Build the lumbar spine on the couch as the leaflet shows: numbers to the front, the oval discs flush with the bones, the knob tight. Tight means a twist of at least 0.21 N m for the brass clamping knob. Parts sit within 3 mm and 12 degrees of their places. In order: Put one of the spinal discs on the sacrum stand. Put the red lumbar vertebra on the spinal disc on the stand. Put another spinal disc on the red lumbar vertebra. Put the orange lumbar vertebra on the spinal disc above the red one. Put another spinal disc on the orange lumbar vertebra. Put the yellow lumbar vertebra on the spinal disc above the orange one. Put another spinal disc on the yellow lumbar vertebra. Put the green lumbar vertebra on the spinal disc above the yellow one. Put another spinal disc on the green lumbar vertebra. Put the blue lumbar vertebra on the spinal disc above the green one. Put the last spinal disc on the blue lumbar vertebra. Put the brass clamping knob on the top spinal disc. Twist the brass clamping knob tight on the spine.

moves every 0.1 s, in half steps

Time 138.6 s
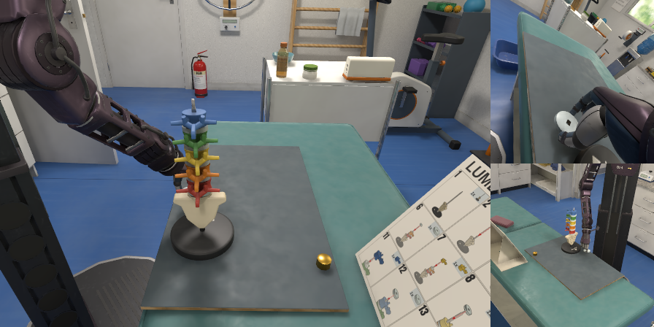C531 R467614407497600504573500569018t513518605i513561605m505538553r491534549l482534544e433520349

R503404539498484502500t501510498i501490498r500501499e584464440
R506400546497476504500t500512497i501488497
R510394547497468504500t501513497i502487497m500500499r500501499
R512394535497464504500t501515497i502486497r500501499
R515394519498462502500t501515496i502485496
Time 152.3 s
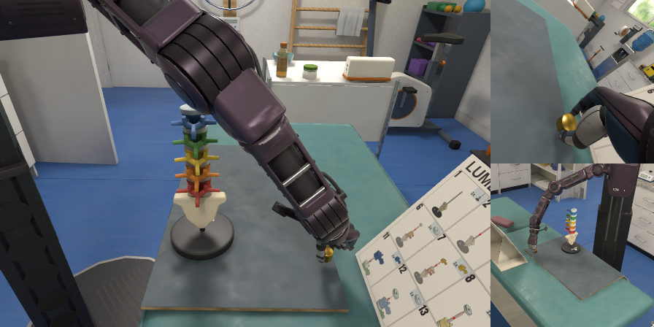C531 R544616357500600500568500574014t513521604i513556605m506538552r492535547l482535543e489520339

R498484502e500488500
R498472502e500476502
R498458502e502462502
R498448502e502452498
R498444502e501448496
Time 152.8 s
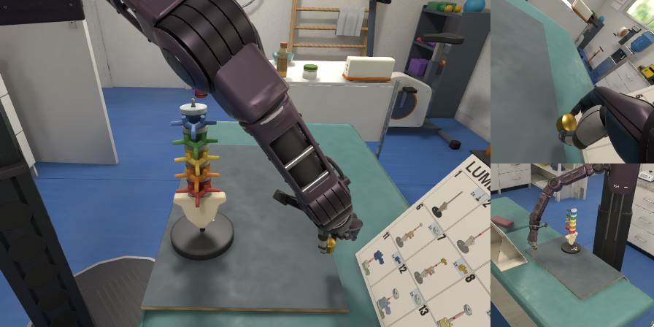C531 R544608357500600500568500574014t513521604i513556605m506538552r492535547l482535543e489512338

R498446502e500450498
R498448500e500452500
R498448502e500452500
R498452502t500517496r499501500e500456502
R498452502e502456502
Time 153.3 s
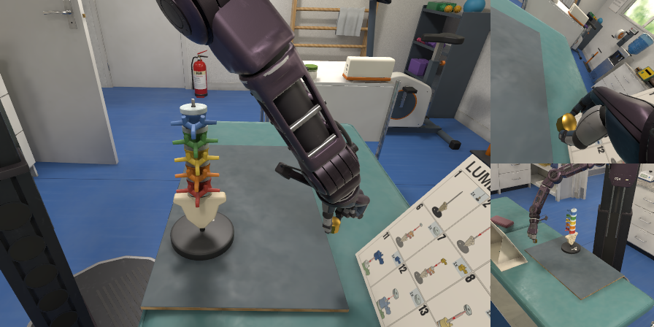C531 R544595357500600500568500574014t513520604i513556605m506538552r492536547l482535543e489499338

R498456502e501460504
R498452502e500458502
R497452504e500458502
R498452502e499458504
R498462502t501518495e500468510
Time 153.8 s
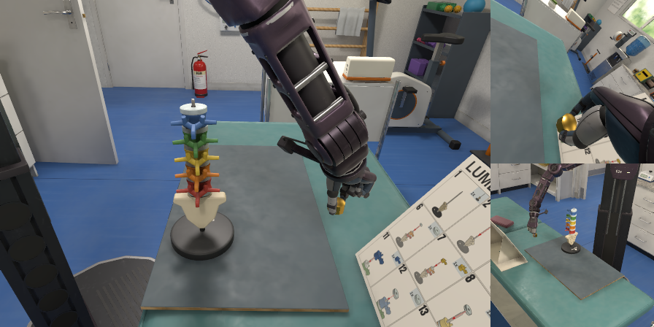C531 R544584357500600500568500574014t512520605i513556605m506538552r491536547l482535543e489487338

R498474502e500480512
Re501494508
hold
hold
hold
